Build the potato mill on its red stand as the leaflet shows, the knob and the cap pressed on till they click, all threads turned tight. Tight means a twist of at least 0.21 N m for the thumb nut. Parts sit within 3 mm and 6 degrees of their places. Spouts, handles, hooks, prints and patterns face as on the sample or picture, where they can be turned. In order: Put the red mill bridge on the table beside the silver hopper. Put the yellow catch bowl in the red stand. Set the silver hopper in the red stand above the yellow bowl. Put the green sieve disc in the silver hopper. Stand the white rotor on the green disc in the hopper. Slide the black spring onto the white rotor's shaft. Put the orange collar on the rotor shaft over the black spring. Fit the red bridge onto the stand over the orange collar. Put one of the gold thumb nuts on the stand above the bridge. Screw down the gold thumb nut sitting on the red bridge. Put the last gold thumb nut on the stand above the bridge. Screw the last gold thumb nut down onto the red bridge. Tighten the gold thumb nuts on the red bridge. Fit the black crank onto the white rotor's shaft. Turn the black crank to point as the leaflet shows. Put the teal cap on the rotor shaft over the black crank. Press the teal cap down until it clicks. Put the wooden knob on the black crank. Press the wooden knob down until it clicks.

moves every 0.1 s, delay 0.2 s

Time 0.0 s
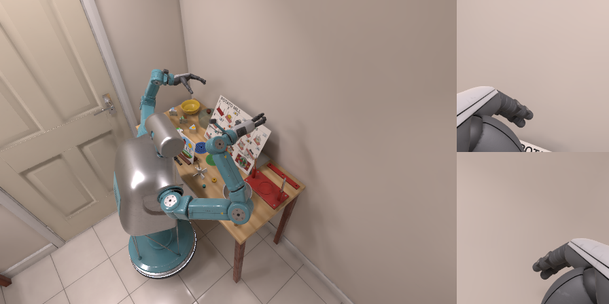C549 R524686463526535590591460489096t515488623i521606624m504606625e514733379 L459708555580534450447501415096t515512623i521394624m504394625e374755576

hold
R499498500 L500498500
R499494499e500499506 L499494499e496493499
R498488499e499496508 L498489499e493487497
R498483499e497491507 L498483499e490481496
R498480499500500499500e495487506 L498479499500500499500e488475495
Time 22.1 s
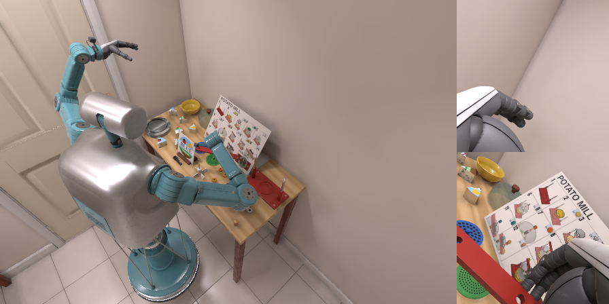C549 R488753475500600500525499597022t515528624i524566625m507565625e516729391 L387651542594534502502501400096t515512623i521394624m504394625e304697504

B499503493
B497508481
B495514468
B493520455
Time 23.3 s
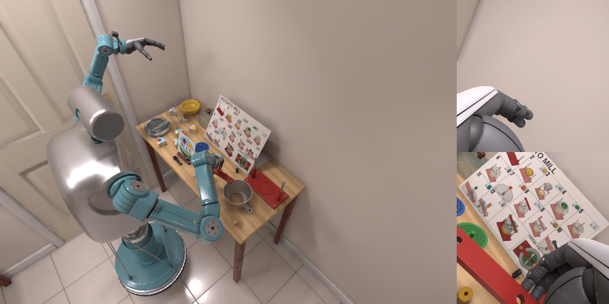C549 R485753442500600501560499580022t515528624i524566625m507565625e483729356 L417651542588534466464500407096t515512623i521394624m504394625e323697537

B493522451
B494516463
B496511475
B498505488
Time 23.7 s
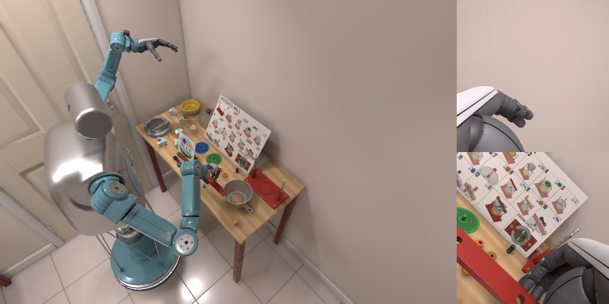C549 R480753429500600500573499569022t515528624i524566625m507565625e461729343 L430651539581534452448501414096t515512623i521394624m504394625e338697551

hold
hold
hold
hold
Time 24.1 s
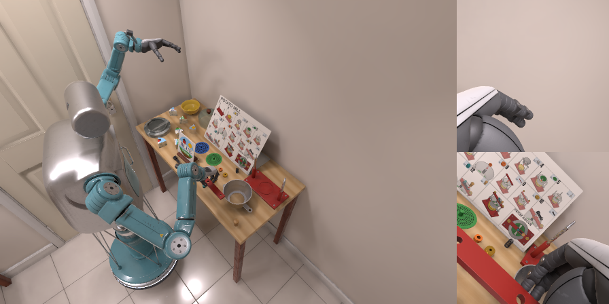C549 R479753426500600500575499566022t515528624i524566625m507565625e455729341 L433651538579534449446501416096t515512623i521394624m504394625e342697554

R500506500
R500514500
R499524500
R499531500
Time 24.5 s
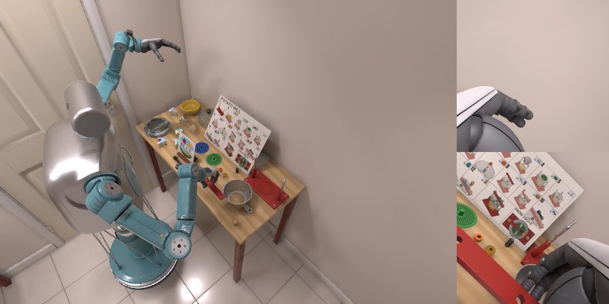C549 R479755426500600500575499566022t515528624i524566625m507565625e455729340 L433651538579534449446501416096t515512623i521394624m504394625e342697553

R499539500
R500544500500501500500
R500546500
R499544500
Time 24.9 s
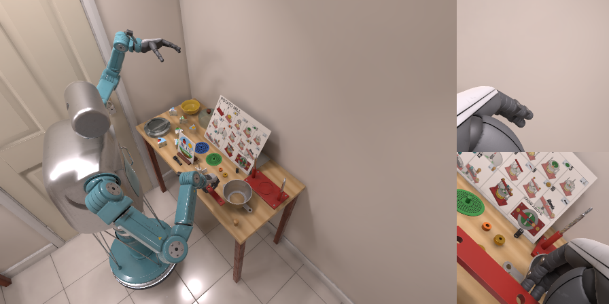C549 R479770426500600500575500566022t515528624i524566625m507565625e451734339 L433651538579534449446501416096t515512623i521394624m504394625e342697553

R499538500
R500531500
R500522500
R499513500
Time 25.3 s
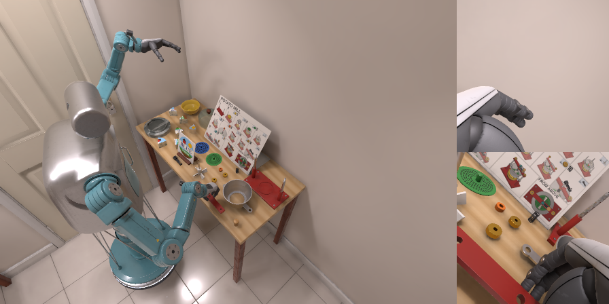C549 R479788426500600500575500566022t515528624i524566625m507565625e445741338 L433651538579534449446501416096t515512623i521394624m504394625e342697553

R499505500
hold
hold
R501504501500499501500
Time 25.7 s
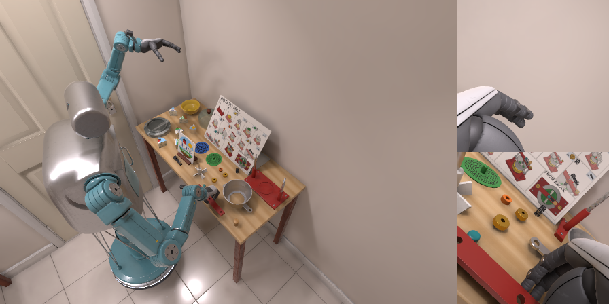C549 R478793426500600500575500566022t515528624i524566625m507565625e443743339 L433651538579534449446501416096t515512623i521394624m504394625e342697553

R502508501501498503500
R501509501501498502500
R500508500500498501500e502498500
R499507500t503520493
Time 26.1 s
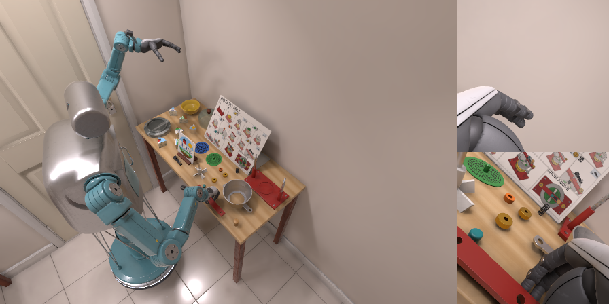C549 R479796427498600501574501567022t515528624i524566625m507565625e443743339 L433651538579534449446501416096t515512623i521394624m504394625e342697553

R501505500
hold
Rt503522493i498489497
Rt503523493m499489496
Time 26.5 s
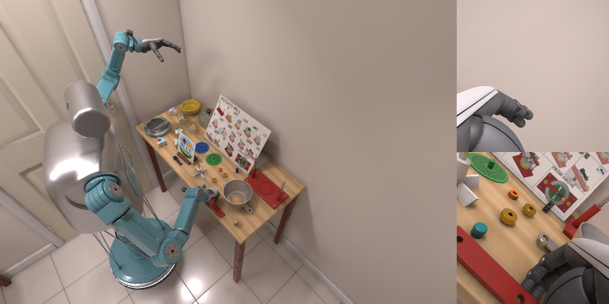C549 R479799427497600501573501568022t516528624i524566625m507565625e443743339 L433651538579534449446501416096t515512623i521394624m504394625e342697553

Rt503524492
R500500500t502518495i499491498m499491497
Rt500506498i500497499m500497499
R500499500t500499500i501500500m501500500
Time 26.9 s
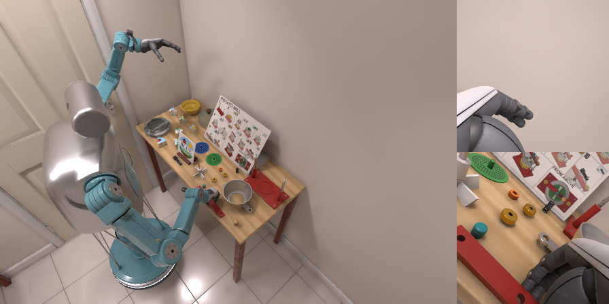C549 R479799427497600501573501568022t516529624i523567625m506565625e443743339 L433651538579534449446501416096t515512623i521394624m504394625e342697553

R500498500t500499500i500501500m501501500
R500497500t500498500i500502500m500502500
Rt500498500i500503500m500503500
Rt500494500i500506500m500506500
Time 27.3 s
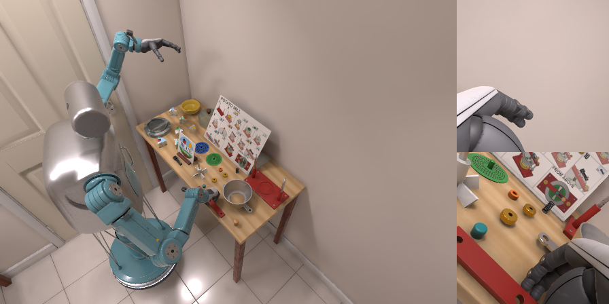C549 R479798427497600501573501568026t516526624i524568625m507567625e443743339 L433651538579534449446501416096t515512623i521394624m504394625e342697553

Rt500493500m500507500
Ri500504500
hold
hold
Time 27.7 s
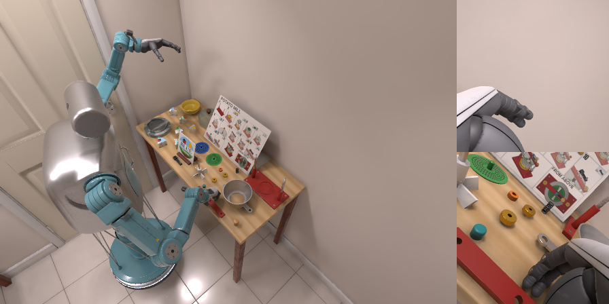C549 R479798427497600501573501568038t516520624i524573625m507573625e443743339 L433651538579534449446501416096t515512623i521394624m504394625e342697553

hold
Li501500500m501500500
Li502500500
Lm502500500
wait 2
Li501500500
hold
R500499500t500501500
R500493500
R500486500
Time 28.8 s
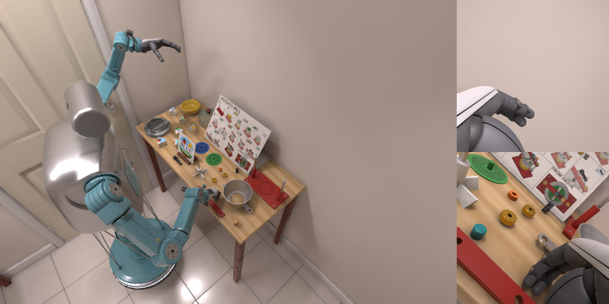C549 R479798427497600501573501568041t516519624i524575625m507575625e443743339 L433651538579534449446501416096t515512623i524395624m506394625e342697553

R500477499502500497500
R499468499505501495500
R498461499507501493500
R499456499507500493500
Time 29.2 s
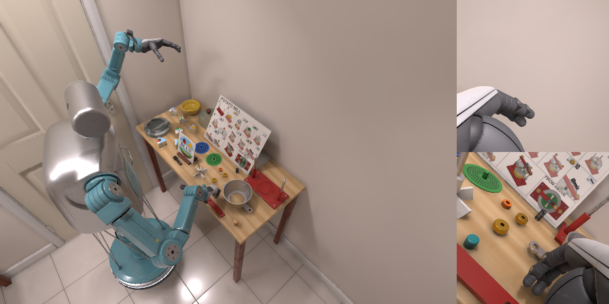C549 R479790427500600503573498568040t516520624i524575625m507575625e444741338 L433651538579534449446501416096t515512623i524395624m506394625e342697553

R500455499
R501456500499500500500
R501461501495500505500e521483512
R501469502492500509500e523483518
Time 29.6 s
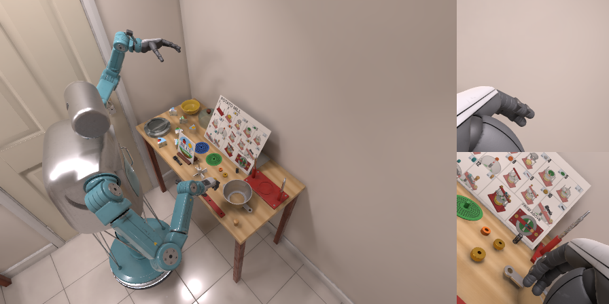C549 R479771427508599510573487567040t516520624i524575625m507575625e445737333 L433651538579534449446501416096t515512623i524395624m506394625e342697553

R501478502493499508500
R500486501496499504500
R500493500
hold
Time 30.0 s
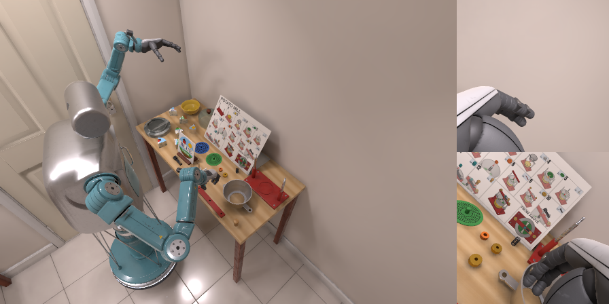C549 R479759427498600501573501568040t516520624i524575625m507575625e453730339 L433651538579534449446501416096t515512623i524395624m506394625e342697553

hold
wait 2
B501499500
B509495500
B522488499
